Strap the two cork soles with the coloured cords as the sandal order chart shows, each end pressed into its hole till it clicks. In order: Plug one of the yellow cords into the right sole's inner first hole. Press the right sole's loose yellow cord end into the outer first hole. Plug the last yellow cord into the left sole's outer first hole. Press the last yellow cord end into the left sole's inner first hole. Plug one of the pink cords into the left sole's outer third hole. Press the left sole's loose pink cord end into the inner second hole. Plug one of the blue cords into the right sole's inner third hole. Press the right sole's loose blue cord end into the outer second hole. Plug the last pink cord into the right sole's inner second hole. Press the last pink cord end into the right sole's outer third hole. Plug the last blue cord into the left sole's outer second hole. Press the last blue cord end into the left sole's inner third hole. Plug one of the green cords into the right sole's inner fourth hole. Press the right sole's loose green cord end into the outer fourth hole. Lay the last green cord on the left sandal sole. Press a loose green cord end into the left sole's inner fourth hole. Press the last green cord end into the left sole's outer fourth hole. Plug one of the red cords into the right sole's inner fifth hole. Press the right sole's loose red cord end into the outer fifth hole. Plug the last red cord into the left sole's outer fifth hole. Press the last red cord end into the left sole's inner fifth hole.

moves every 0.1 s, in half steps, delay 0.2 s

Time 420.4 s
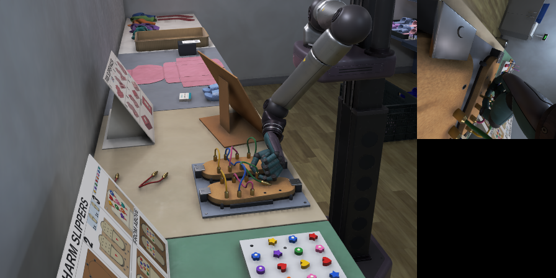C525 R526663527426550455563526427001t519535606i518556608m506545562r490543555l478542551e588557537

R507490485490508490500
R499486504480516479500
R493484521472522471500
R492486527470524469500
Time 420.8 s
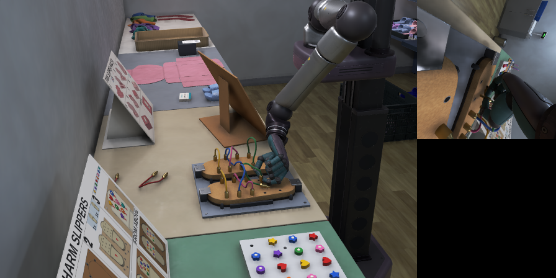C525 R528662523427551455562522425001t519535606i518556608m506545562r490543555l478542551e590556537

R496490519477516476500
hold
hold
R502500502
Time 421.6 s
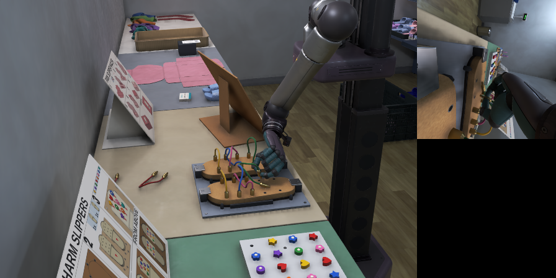C525 R527661527430556455554500416001t518535606i518556608m506545562r490543555l478542551e579555538

hold
hold
R499500506496500509500
R498504508494500519500
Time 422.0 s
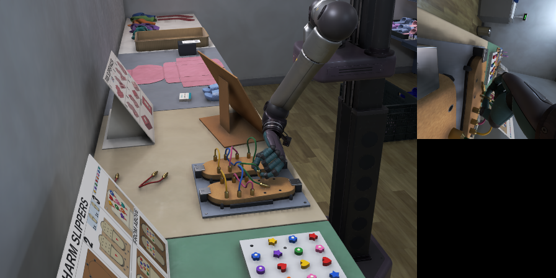C525 R527661527430556455554500416001t518535606i518556608m506545562r490543555l478542551e579555538

R500508510490500526500
R500510510490500526500
R500510508492500519500
R499508506
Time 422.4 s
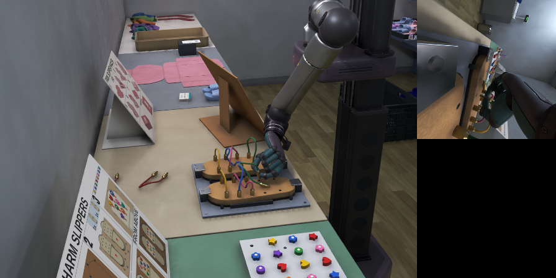C525 R527661528425547453554502416001t518535606i518556608m506545562r490543555l478542551e580559538

R500508502
R500508502
R502506502
hold
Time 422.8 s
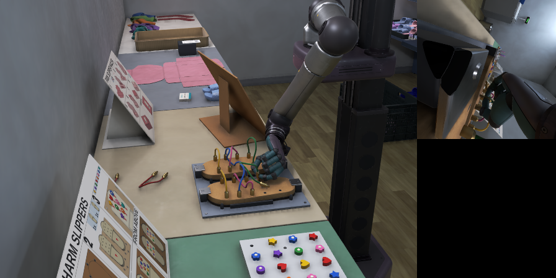C525 R526663528422541452554503416001t518535606i518556608m506545562r490543555l478542551e580565538

R503502505
R503502505
R503502505t500508495
R503502505t501510494i502491495
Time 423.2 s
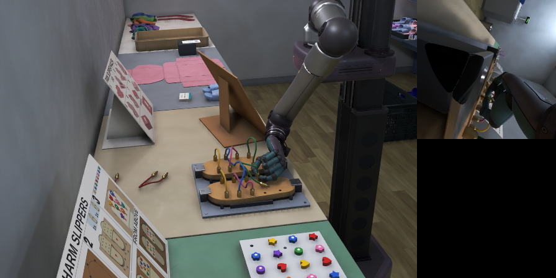C525 R526663528422541452554503416001t518535606i518556608m506545562r490543555l478542551e580565538

R505504505t501511493i502489494
Rt502513492i503488493
R501504504t502514491i503486492
R500504502t502516490i503485490
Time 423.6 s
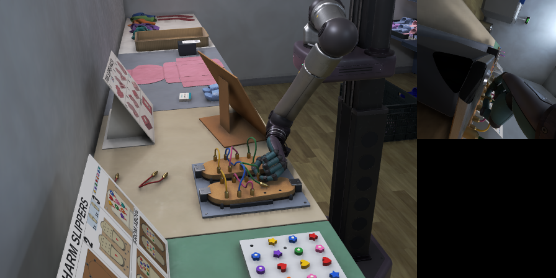C525 R527664529422541452554503416001t517535606i518556609m506545562r490543555l478542551e580566538

R499506504
R501506504
Ri503484490
hold
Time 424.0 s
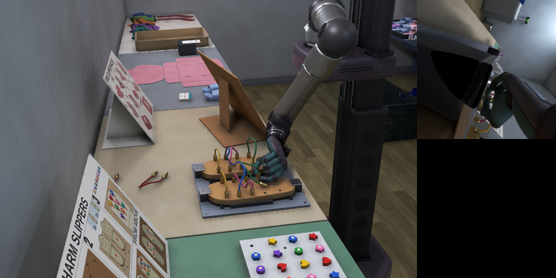C525 R527664529422541452554503416000t517536605i519556609m506545562r490543555l478542551e580566538

hold
hold
hold
Rt504517489i504482488
hold
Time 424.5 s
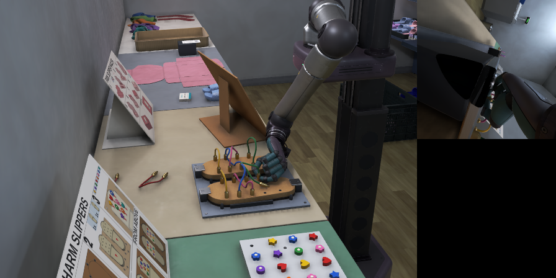C525 R527664529422541452554503416000t516536605i518556609m506545562r490543555l478542551e580566538

R501504504t504518488
R503506507
R501506504
R501508504
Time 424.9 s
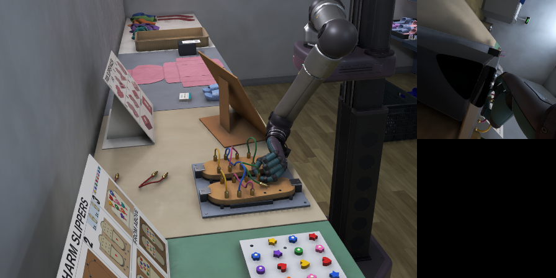C525 R527664529422541452554503416000t516536605i518556609m506545562r490543555l478542551e580566538

hold
hold
R501506504
R500502502t504514492i503485491
